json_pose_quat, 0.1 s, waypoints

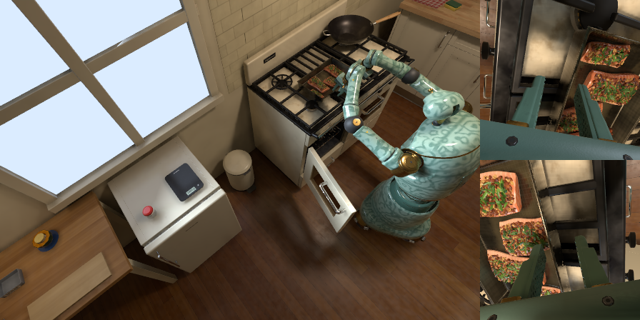R 684 -81 1033, 37 0 -93, -93 0 -37, 35. L 685 72 1033, 38 1 -93, 93 0 38, 35. Base. Camera 89 1153 2218, 46 -24 -85, -64 -76 -13
{"right": {"position": [0.684, -0.081, 1.033], "rotation": [0.131, -0.697, 0.693, -0.132], "gripper": 0.035}, "left": {"position": [0.685, 0.072, 1.033], "rotation": [0.133, 0.692, 0.696, 0.138], "gripper": 0.035}, "base": [0.000, 0.000, 0.000]}

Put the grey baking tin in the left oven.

{"right": {"position": [0.683, -0.081, 1.032], "rotation": [0.134, -0.697, 0.692, -0.133]}, "base": [0.009, 0.003, -0.021]}
